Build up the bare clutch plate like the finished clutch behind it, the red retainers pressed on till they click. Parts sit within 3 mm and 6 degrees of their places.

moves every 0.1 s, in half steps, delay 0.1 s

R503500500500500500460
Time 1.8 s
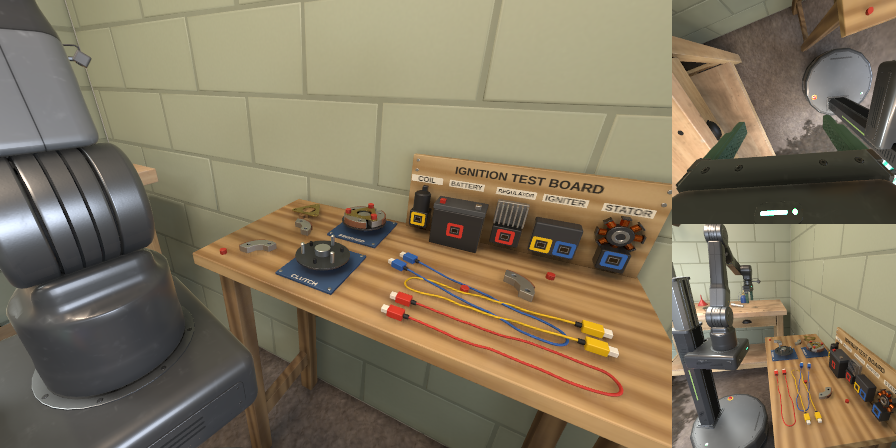C525 R362531406500600500572500430110e411426342

R511500497500500500460
R528504495500498500460
R555508490500494500500
R582512486501492501460
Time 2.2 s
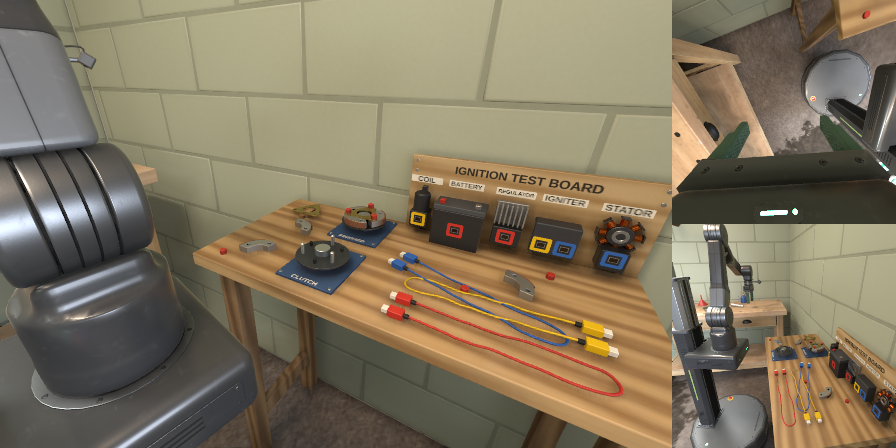C525 R371532404500600500574500433071e414425340

R601514482500490500462
R609516480500490500500
R609518480500490500500
R609518480500490500500
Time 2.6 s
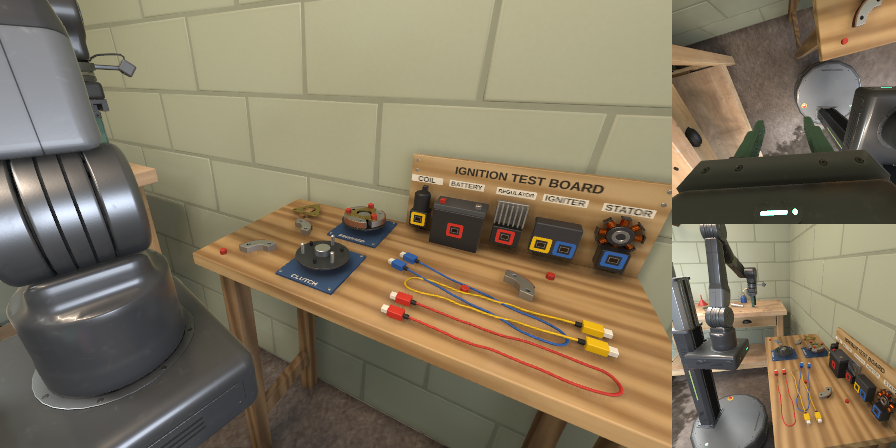C525 R391536401499600500578501438042e424422333

R609516480500490500500
R609516480500490497500
R610518481500488497500
R609518482501488499500
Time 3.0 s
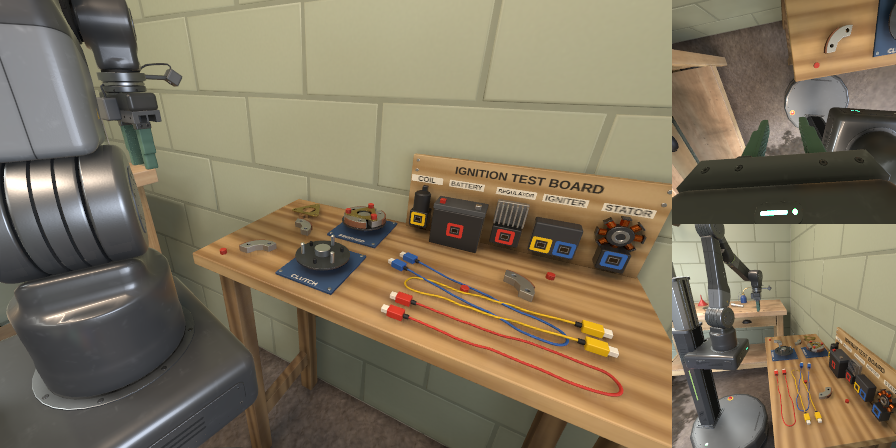C525 R415540396499600500583501444042e431421328

R609516482501490499500
R609516480499490499500
R610518481499490499500
R609518482500490497500
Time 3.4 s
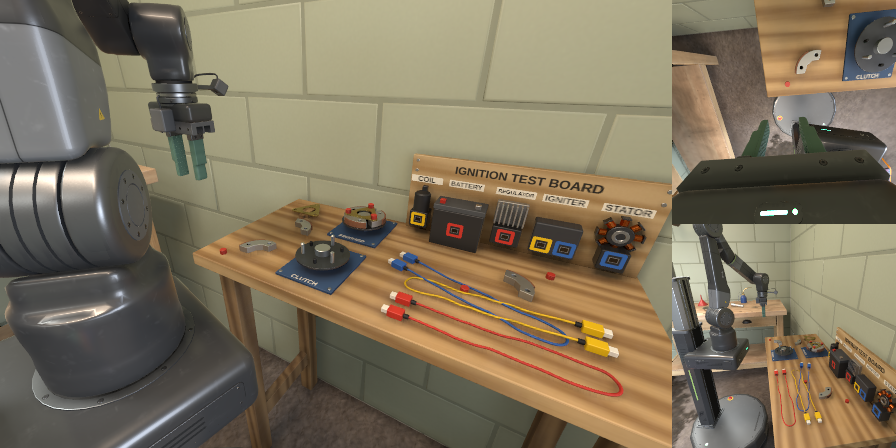C525 R439543392499600500587501451042e434421325

R609518482500490497500
R610518481500488497500
R610518481500488497500
R609518482501490499500
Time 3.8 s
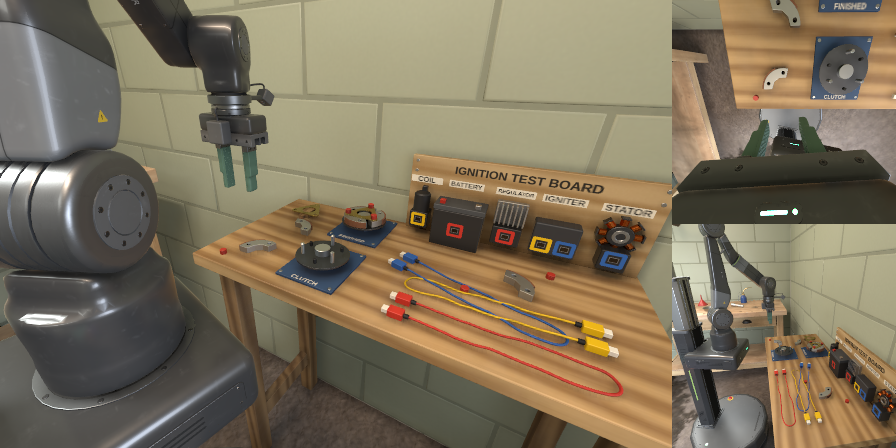C525 R462548388499600500591501459042e437421330

R610518484499490499500
R612518482499490499500
R612518482500490497500
R610518481500488497500
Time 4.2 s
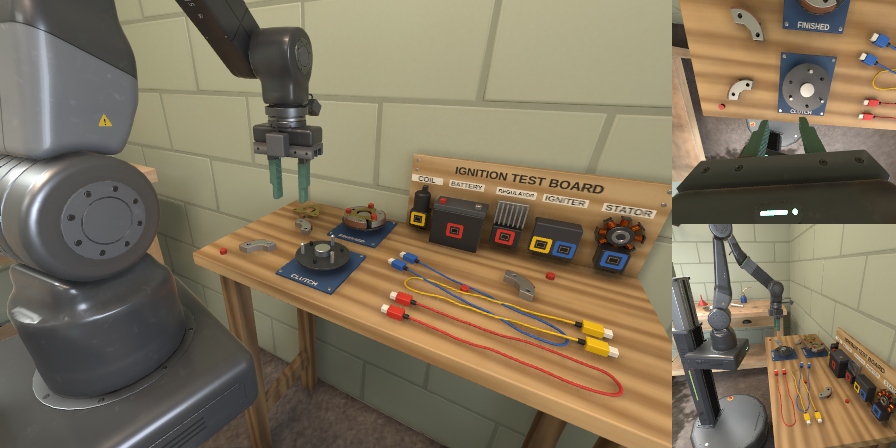C525 R489552383499600500594501467042e445423339

R609516482500488497500
R612516482500490497500
R612518482499490499500
R610518481499490499500
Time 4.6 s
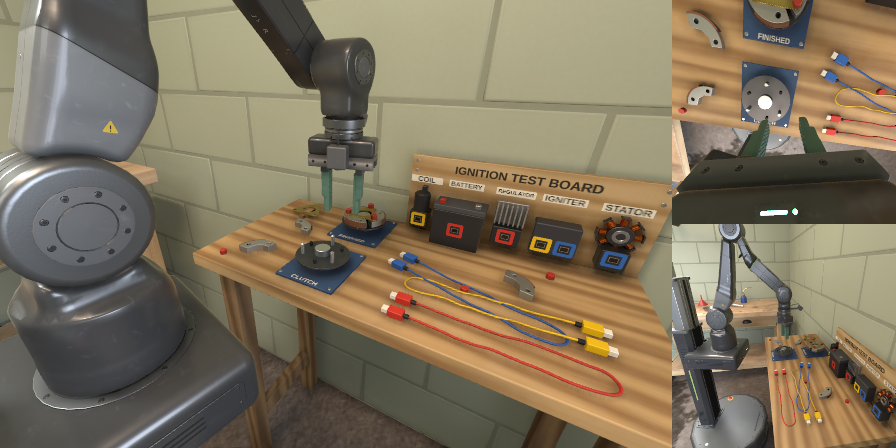C525 R513556379499600500597501474042e459427347

R609518482500490497500
R609518482500490497500
R610518481499488499500
R610518481499488499500
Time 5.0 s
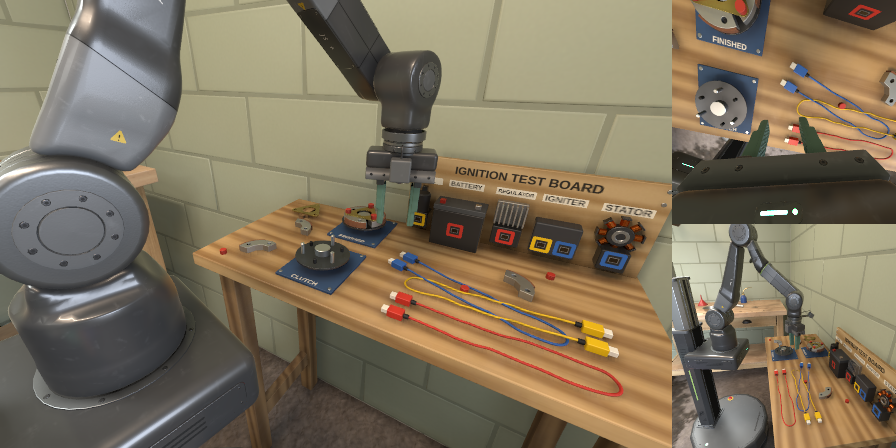C525 R537560375499600500599501483042e476434351

R608518481501490499500
R608518481501490499500
R608516481499490499500
R605516481499490499500
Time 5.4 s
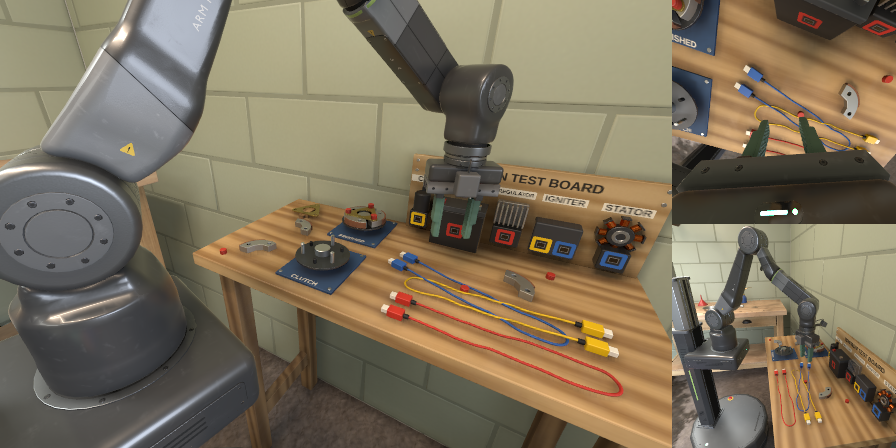C525 R558564371499600500599501490042e492443352

R605516481501490499500
R606518480501490499500
R595526482499490499500
R578536485499492499500
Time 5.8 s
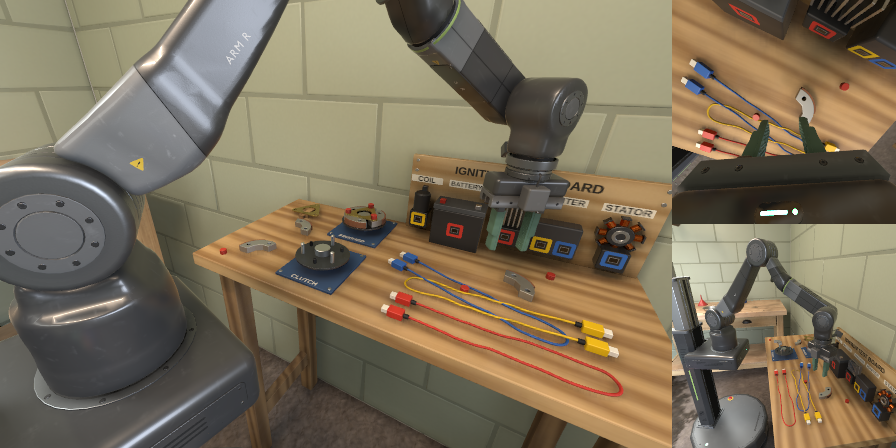C525 R581569367499600500600501497042e508456352

R551546492500496497500
R524550496500498497500
R504540499
R497526500
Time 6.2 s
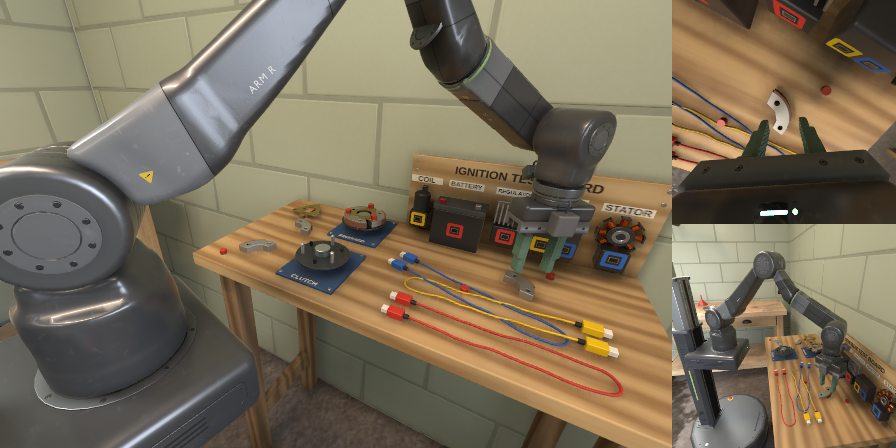C525 R589579365500600500600500500042e516465353

R497514500
R499508501
R497504500
hold
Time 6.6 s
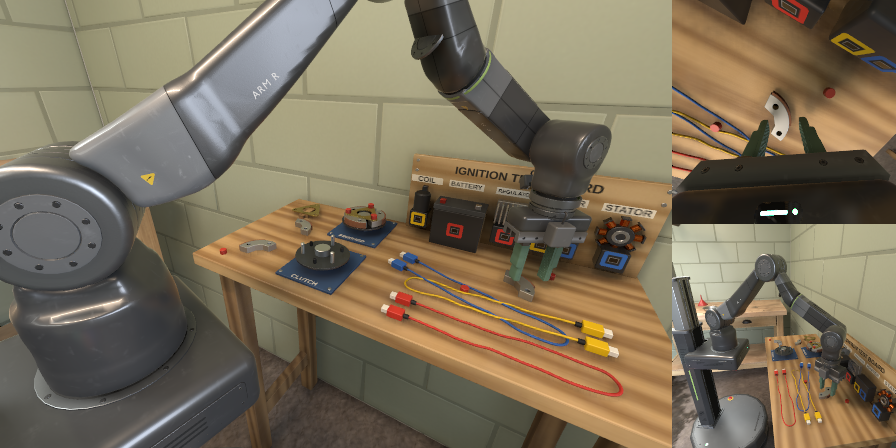C525 R589582365500600500600500500042e516466354

hold
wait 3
R496496501
hold
hold
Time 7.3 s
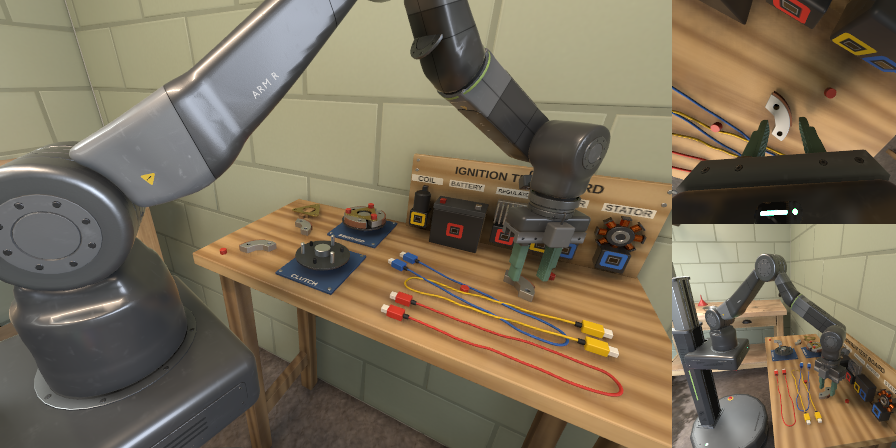C525 R589581366500600500600500500042e516466354

hold
R497508500
R496516501
R496518501500498500500
R497514503
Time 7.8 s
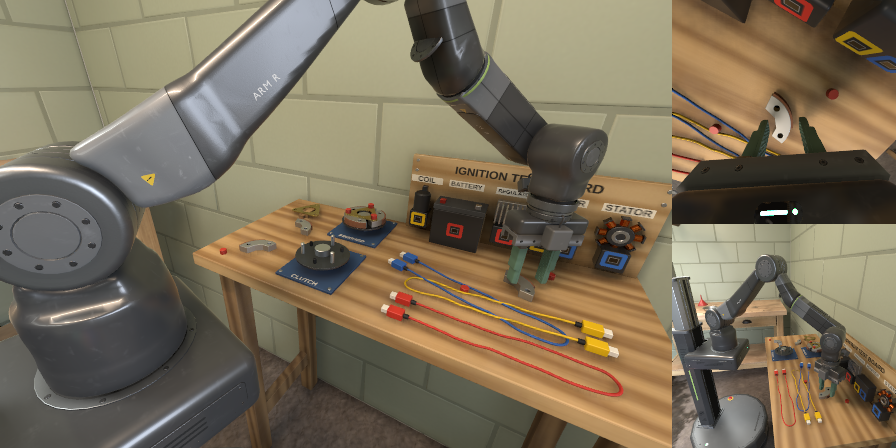C525 R588584366500600500600500500042e517467354

R497510503
R497504500
hold
R497498500
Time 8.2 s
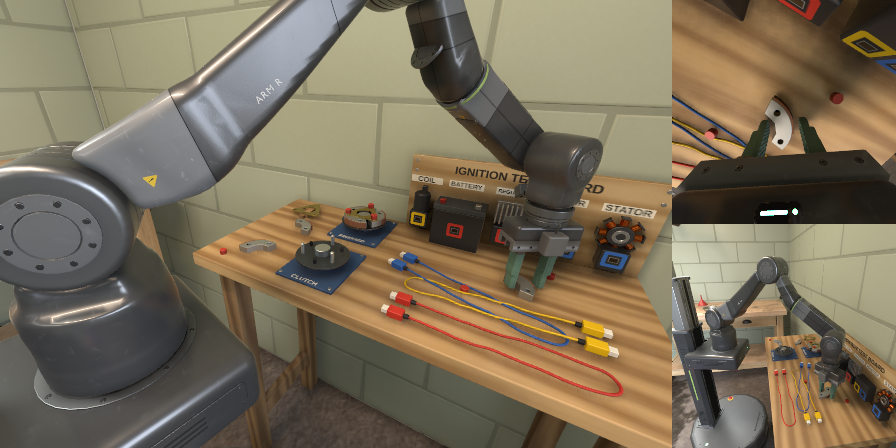C525 R588586366500600500600500501042e518468354

R497498500500500500460
R497498500500500500460
R497498500500500500460
R497498500500500500460
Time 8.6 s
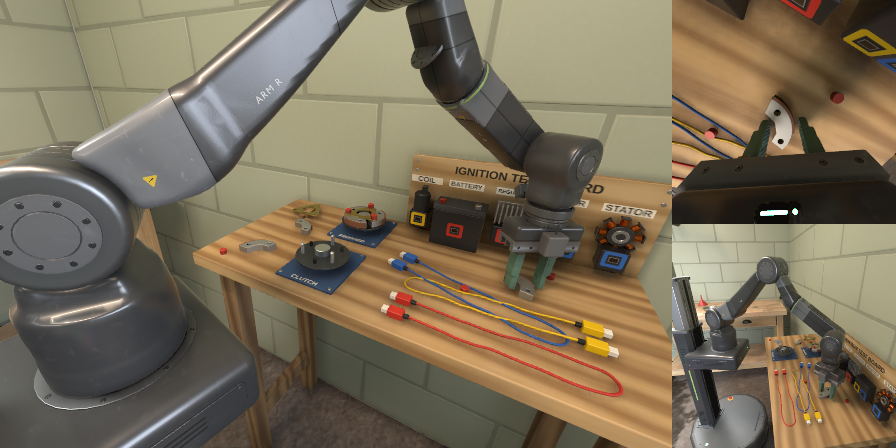C525 R588586366500600500600500501027e518468354

hold
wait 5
R499482501
R497462500
R496432501
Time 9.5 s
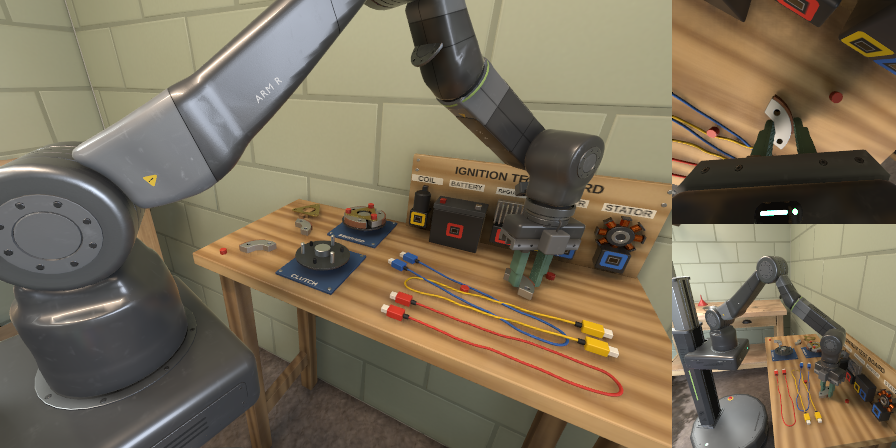C525 R588583366500600500600500501027e516466354

R489412500500502500500
R463422505500506500500
R435448511500510500500
R412474516500512500500
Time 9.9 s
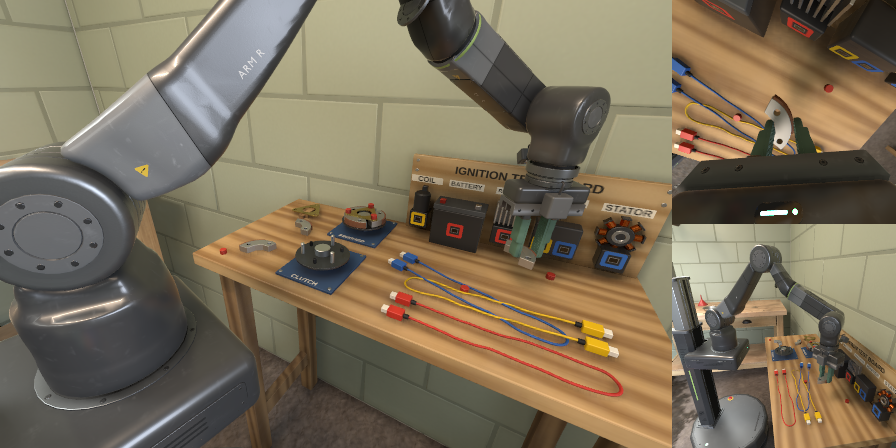C525 R578567368500600500600500495027e507455352

R398490519500514500500
R391498520500516500500
R390498519500516500500
R391498518501514501500
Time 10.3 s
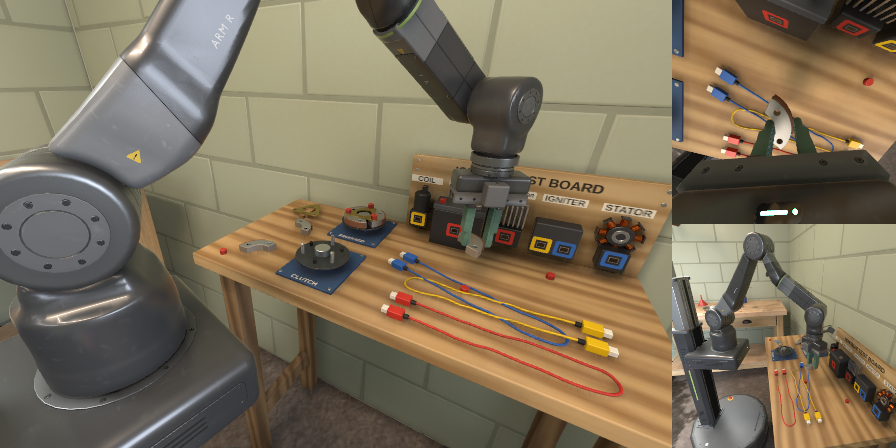C525 R558567372500600500599499485027e493444353

R391498518501514501500
R391498520500516500500
R391498520500516500500
R391498518500516503500
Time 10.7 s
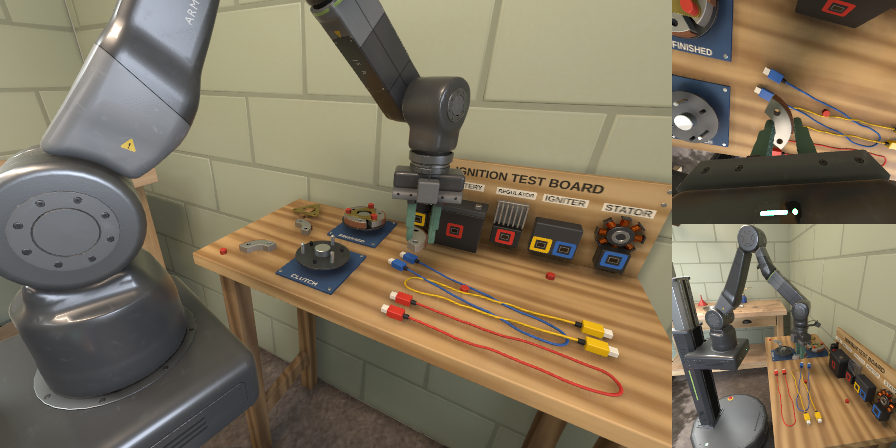C525 R534567376501600500596499473027e479436354

R392498516500516503500
R394498518500514500500
R399500518500514500500
R421504514501512501500
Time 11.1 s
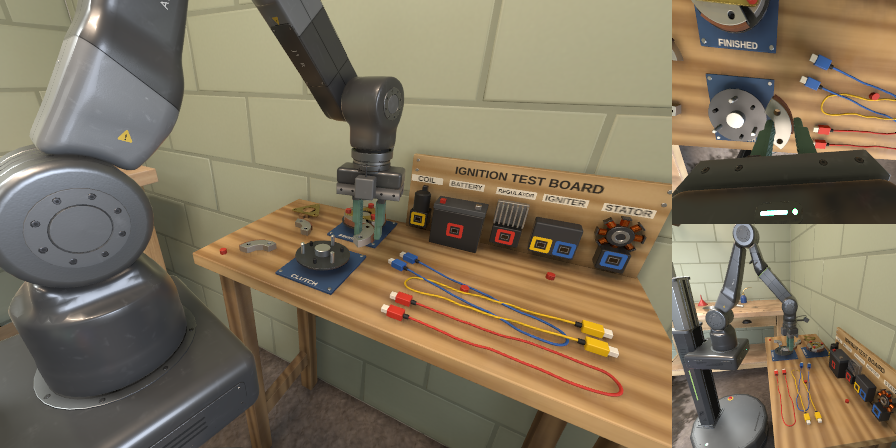C525 R509567380500600500592500461027e466431355

R448508510501508501500
R473514504
R490514501
R497510500
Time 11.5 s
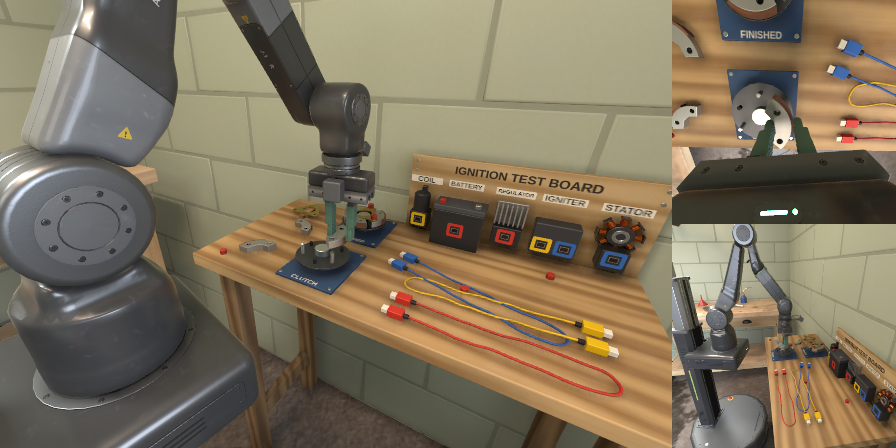C525 R503570381500600500591500459027e464431357

R499506499
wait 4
R500498500
R501498499
hold
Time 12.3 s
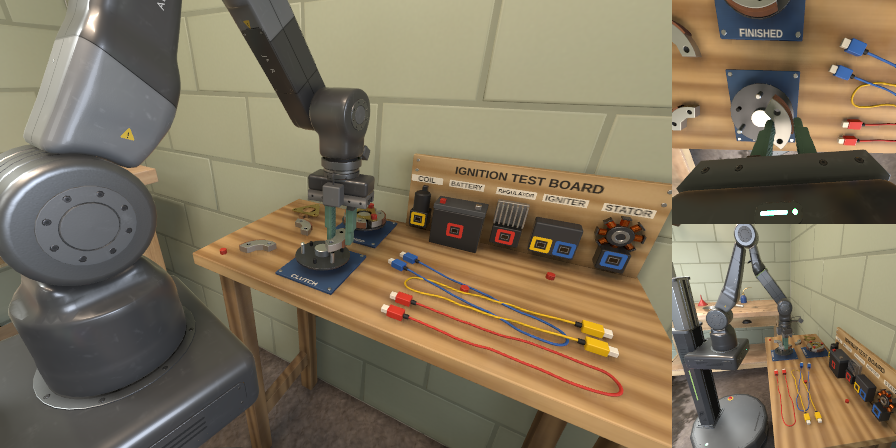C525 R504571381500600500591500459027e464432358

hold
hold
R501502499
R501508499
R501514499
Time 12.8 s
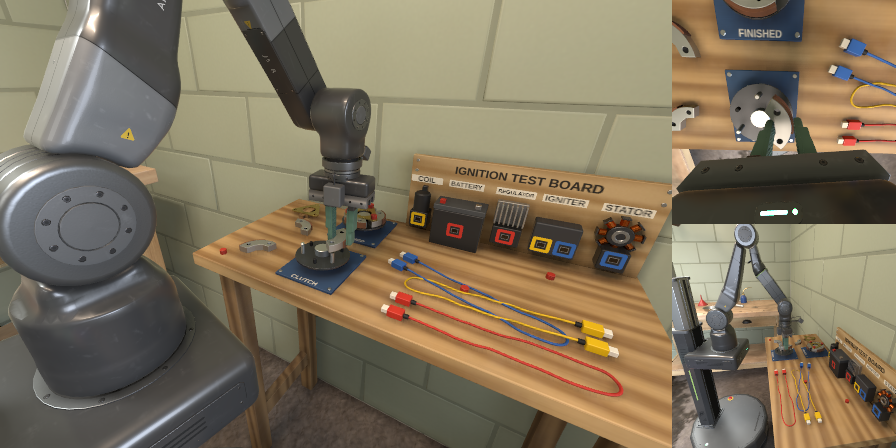C525 R504572381500600500591500459027e465432358

R499518499
R499518499
R499520499
R500518500
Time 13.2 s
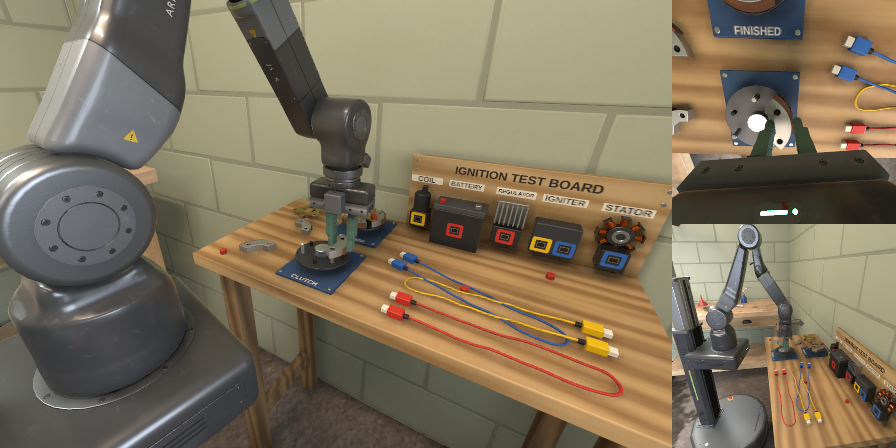C525 R504576381500600500591500459027e468435362

R500516500
hold
hold
hold
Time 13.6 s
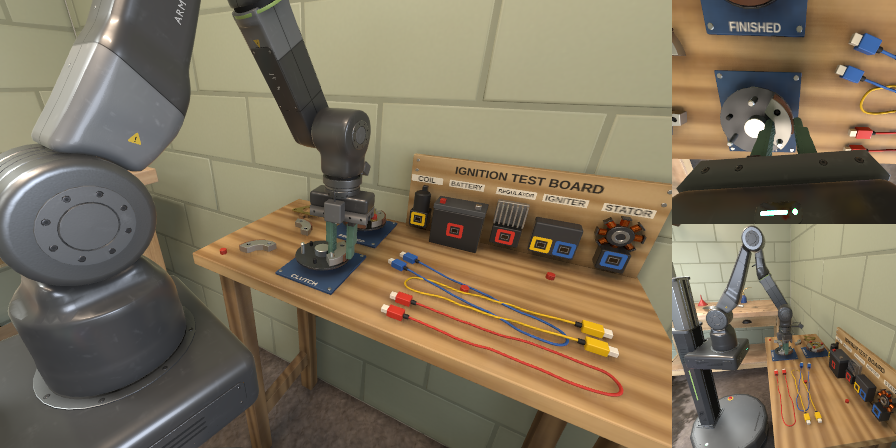C525 R504579381500600500591500459027e469436364

R500500497500500500510
R500500497500500500504
R501492499
R500480500
R497462506500498500500
R486444517500492500500
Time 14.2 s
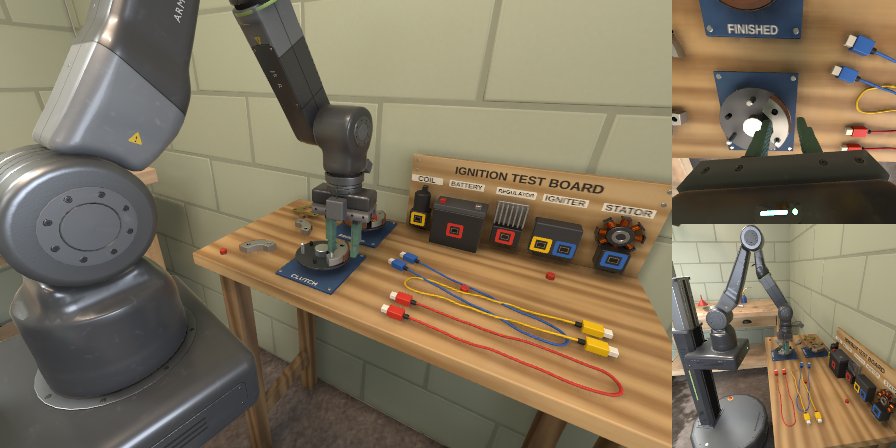C525 R504575382500600500591500459031e467434361

R480452537500482500511
R470476563500470500500
R461492583500462500500
R457498590501458501500
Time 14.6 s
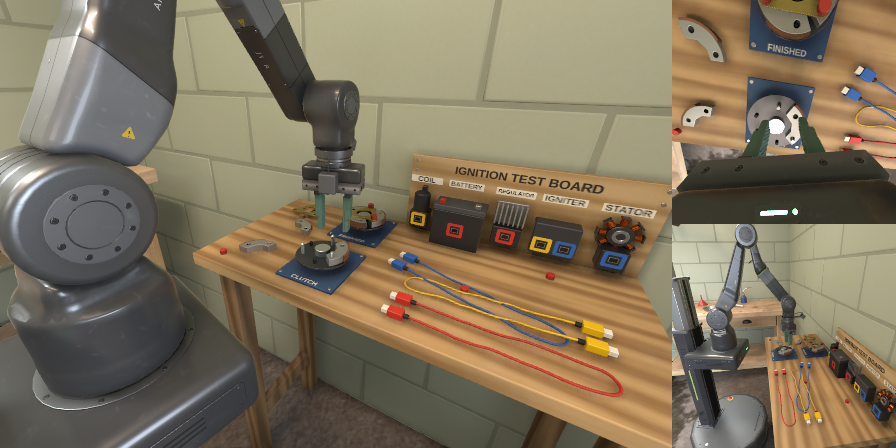C525 R498568395500600500598500479042e459432362

R457500590501458501500
R457500590500458500500
R458502589500458500500
R458502589501458501500
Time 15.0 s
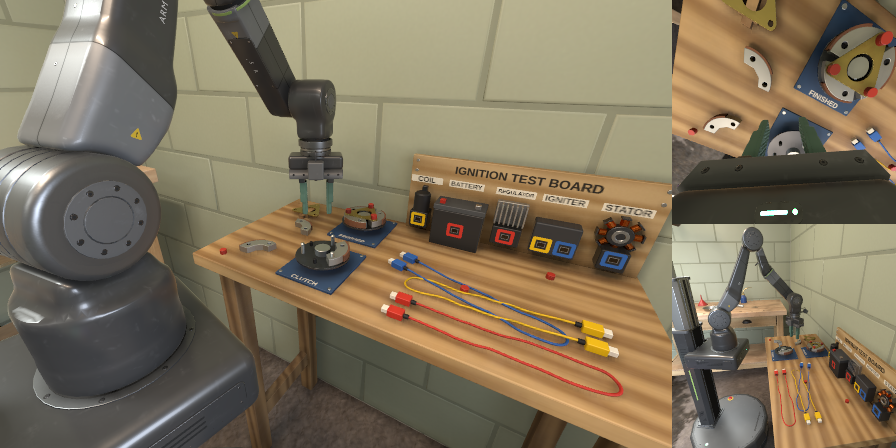C525 R489568415500600499599500512042e454436371

R464514575501464501500
R474532554503474500500
R486544531503484500500
R493542513
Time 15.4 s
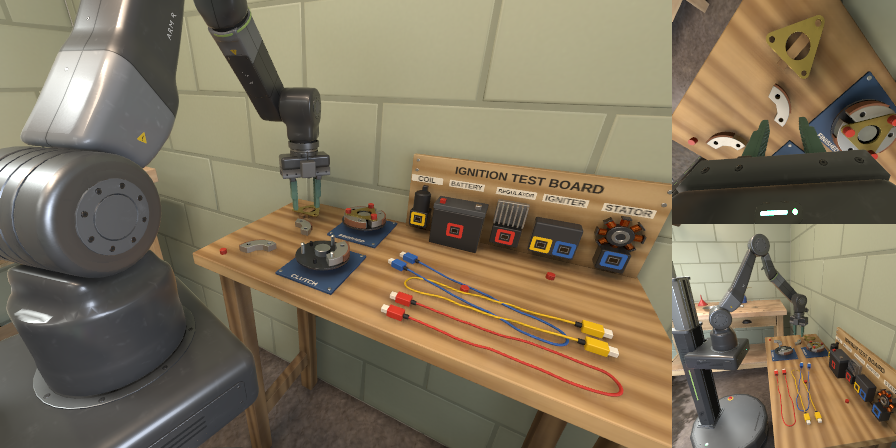C525 R483576428500600500594500533042e453442382

R497534500
R500522497500500500500
R500512497
R500506497
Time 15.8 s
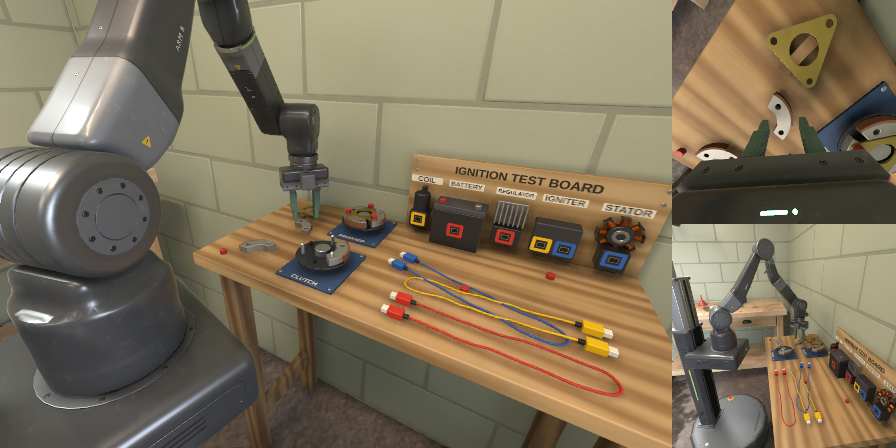C525 R483580429500600500594500533042e454445386

hold
R500500497
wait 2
R500508497
R500518497
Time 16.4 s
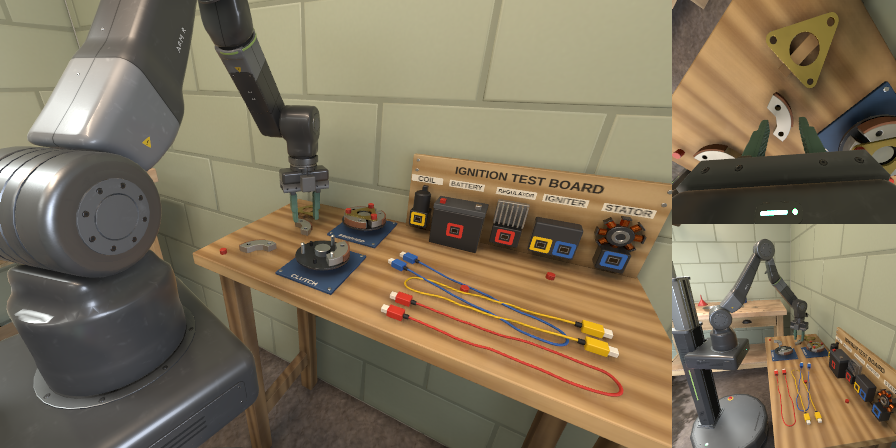C525 R483582428500600500594500533042e454446387

R501520499
R501514499
R500510497
R500506497
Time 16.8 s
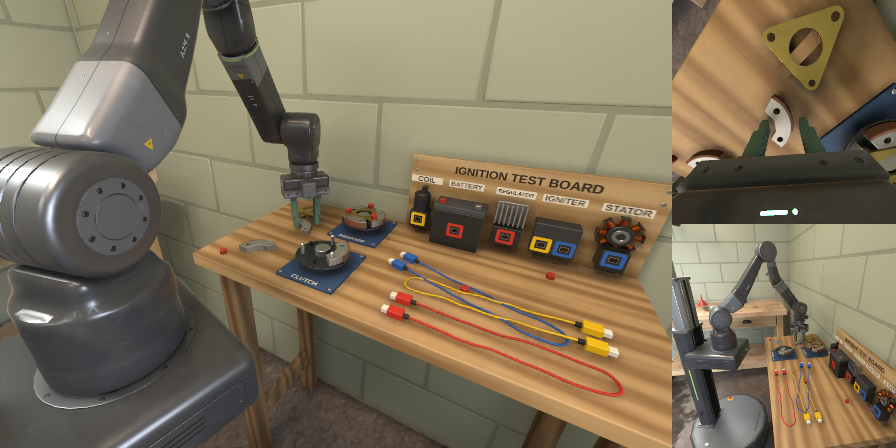C525 R483586429500600500594500533042e455448389

hold
hold
R499498499500500500460
R499498499500500500460
R500498497500500500460
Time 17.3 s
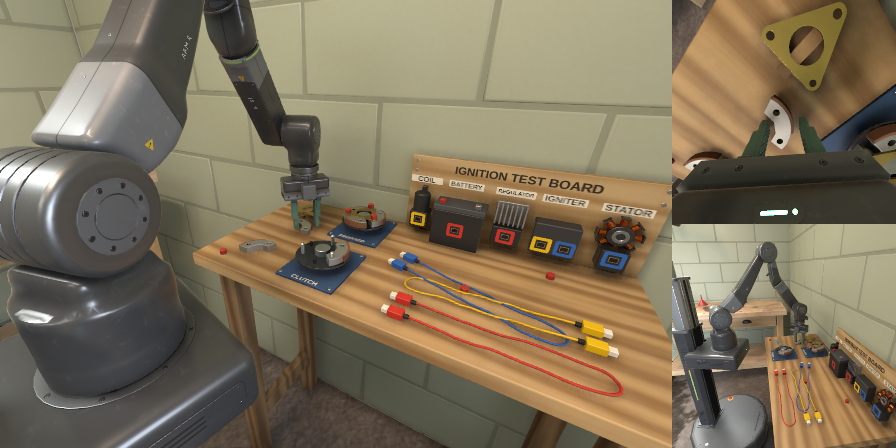C525 R483586429500600500594500533042e455448389

R500498497
hold
R499498499500500500473
hold
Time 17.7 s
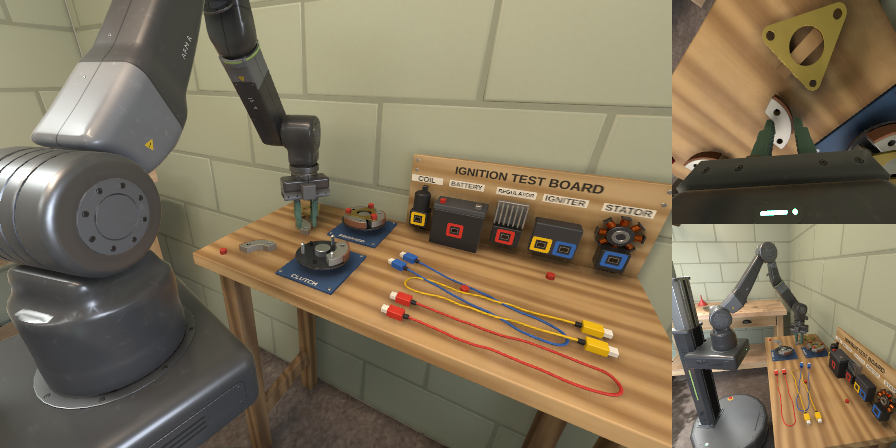C525 R483586429500600500594500533027e455448389

R500498497
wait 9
R500482497
R500464497
R500438497503502500500
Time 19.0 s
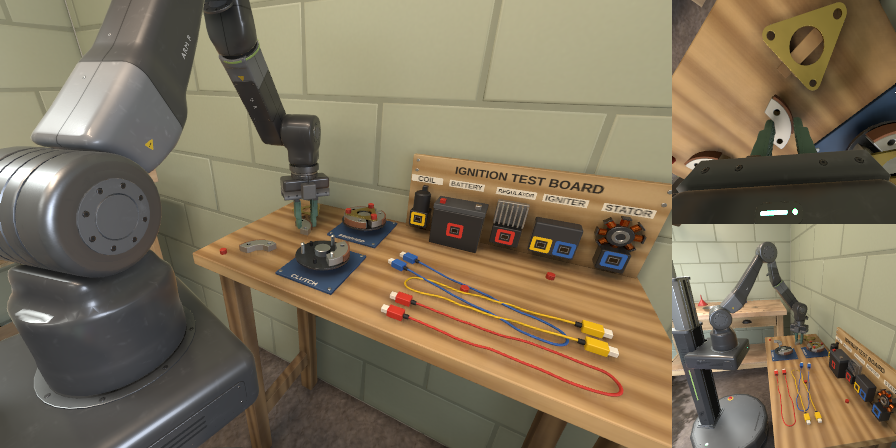C525 R483584429500600499594500533027e454446387

R500418494501506501500
R502422482500524500500
R503444469500548500500
R503472455500572500500
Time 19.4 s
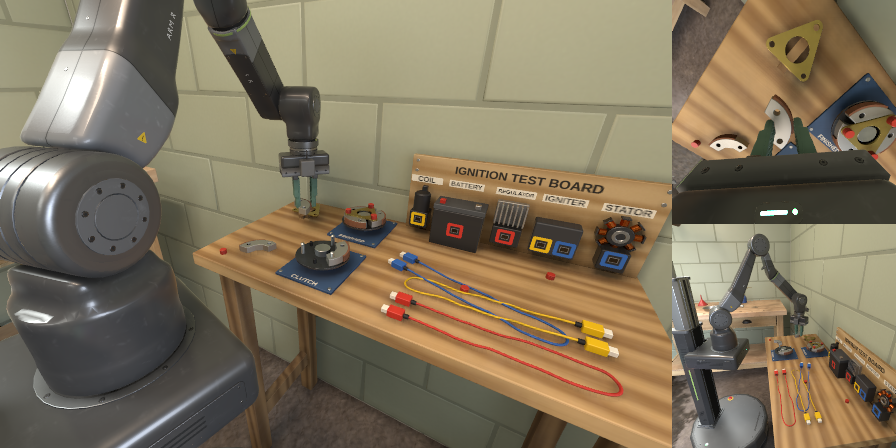C525 R483567425500600500599500514027e451437375

R505490448500586500500
R505498442500592500500
R503498441499594501500
R505498442500594500500
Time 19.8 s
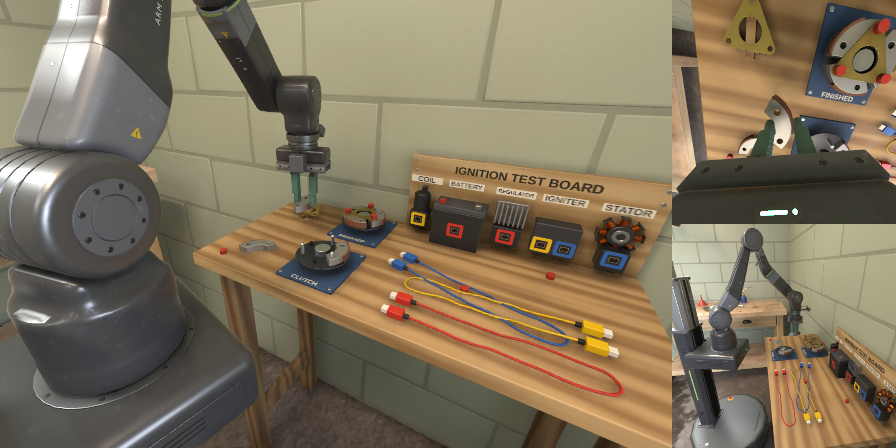C525 R484566413500600500585500448027e452434368

R503500443500594500500
R503498443500596500500
R505498442500596500500
R505498442500594500500
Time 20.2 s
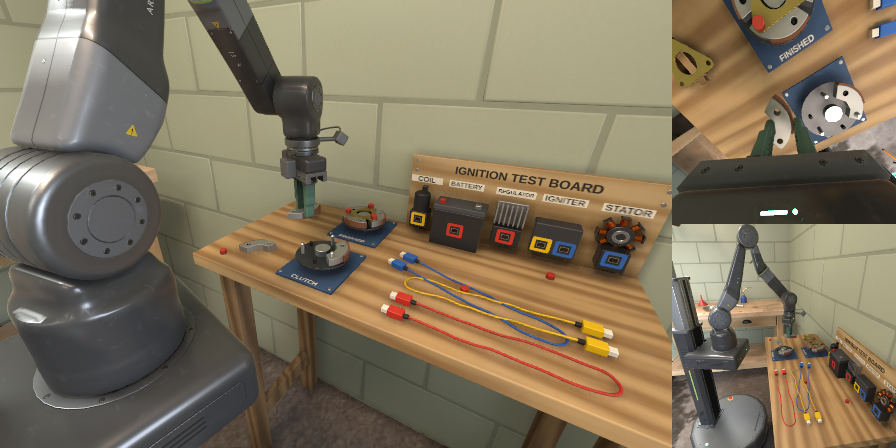C525 R485567401500600500529500404027e452431362

R502500442500594500500
R502500442500594500500
R503498443500594500500
R505498445500592500500
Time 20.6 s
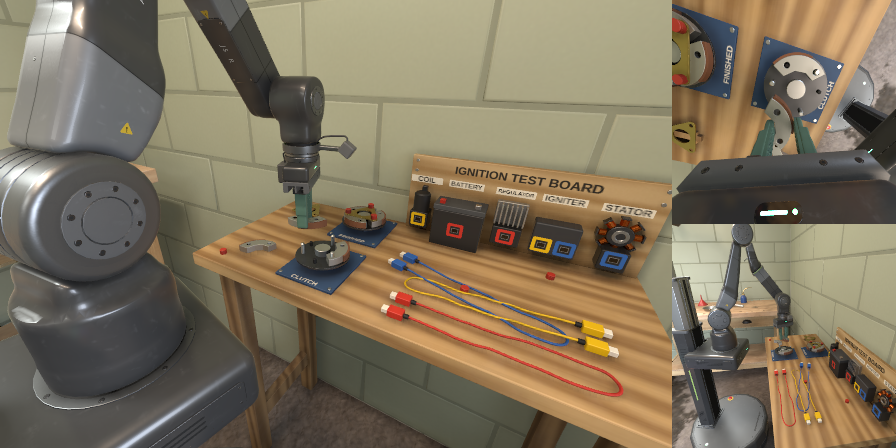C525 R486567390500600500467500406027e452428356

R503500449500584500500
R502506462499562501500
R502510476500540500500
R501514487499522499500
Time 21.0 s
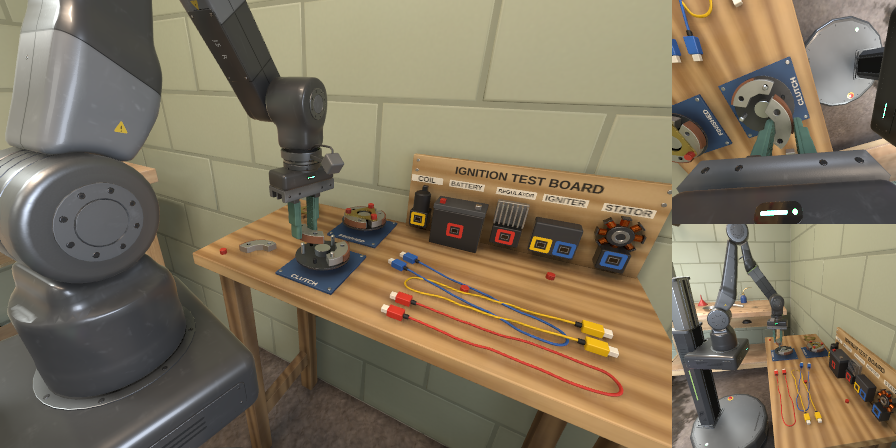C525 R487568380500600500421500439027e453428353

R500514494
R500510500
R499504499
R499500499
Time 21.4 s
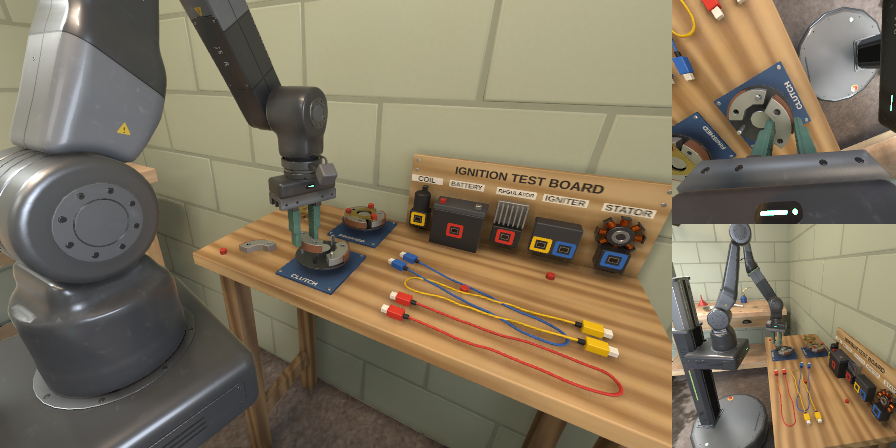C525 R487571379500600500419500442027e455429356

hold
hold
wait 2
R500500500
hold
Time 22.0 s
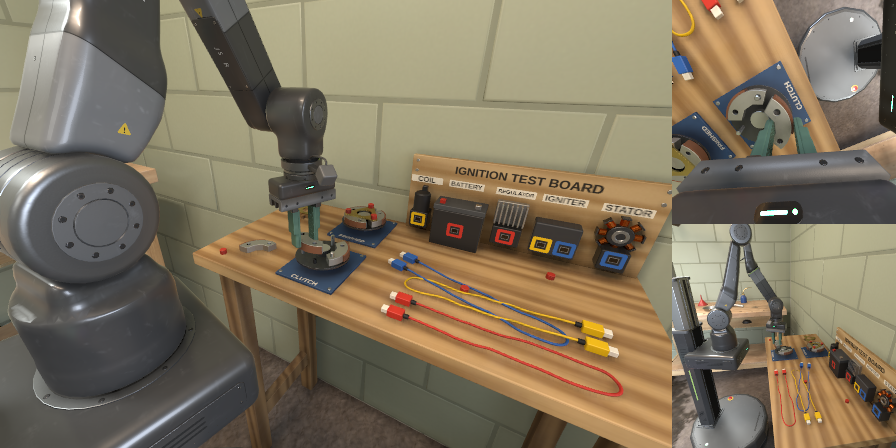C525 R487571379500600500419500442027e455429356

hold
hold
R500502500
R500508500
R499514499
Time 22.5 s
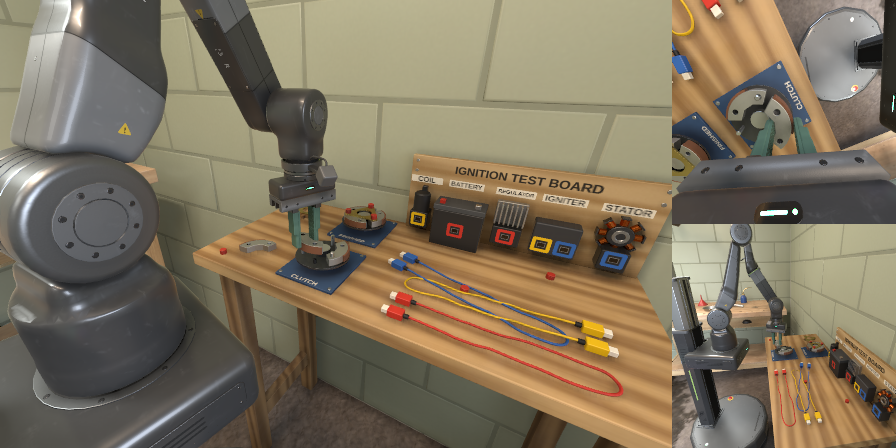C525 R487572380500600500419500442027e455429357

R499518499
R499518499
R500520497500500500500
R500518497
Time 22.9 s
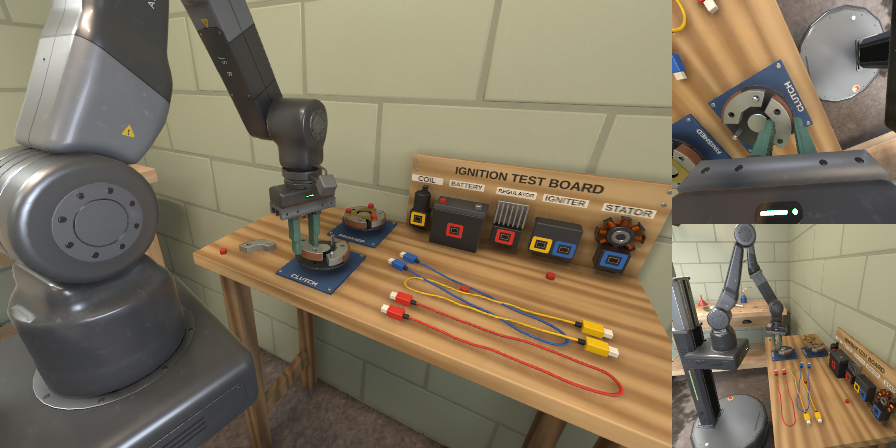C525 R486576380500600500419500442027e458432362

R500514497
R500508497
hold
hold
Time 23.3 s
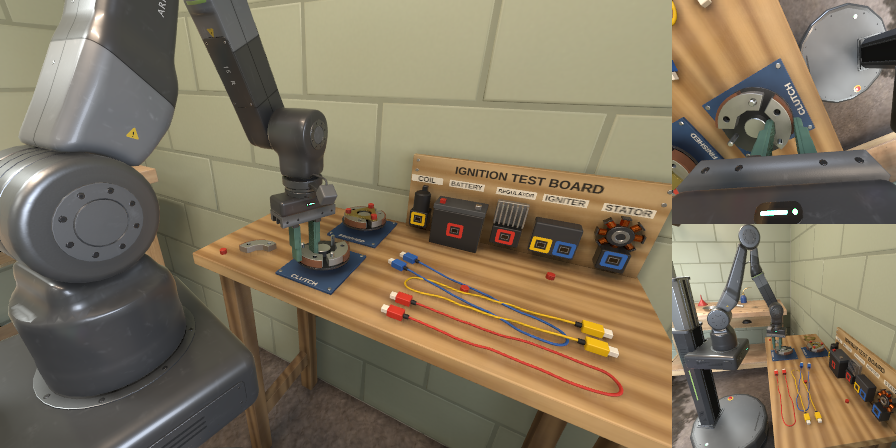C525 R487579380500600500419500442027e459433364

R500500497500500500510
R500500497500500500504
R500494497
R501480499
R501462507503496500500
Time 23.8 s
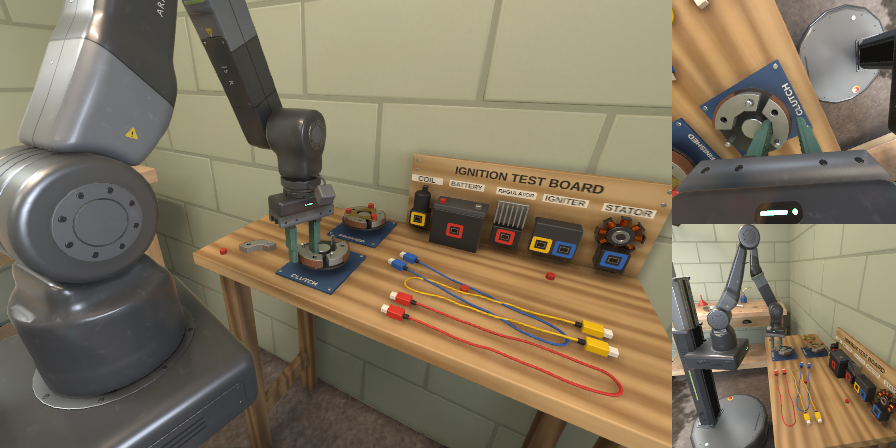C525 R486577379500600500419499442030e458432362

R489446511501488499500
R470452524501472499511
R450474541500450500500
R436494555500434500500
